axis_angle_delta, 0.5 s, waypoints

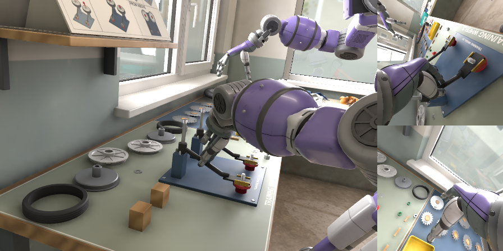R 439 -410 234, 0 0 -100, 100 0 0, 96, tips 15 -12 123, 21 106 124, 4 106 125, -13 107 122. L 396 74 66, 43 0 -90, -1 100 -1, 10, tips 14 -34 124, 23 -59 125, 6 -60 125, -11 -43 56. Base. Camera 231 756 349, 29 -92 -27, -94 -33 10

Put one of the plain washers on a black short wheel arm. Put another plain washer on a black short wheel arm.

right position: 0.0 0.0 0.0
left position: 0.0 0.0 3.0; rotation: -0.65 -0.29 0.70 0.2; gripper: 2.3; thumb: 0.0 0.6 0.0; index: 0.0 -0.6 0.0; middle: 0.0 -0.6 0.0; ring: 0.1 0.1 0.5
base: 0.0 0.0 0.0
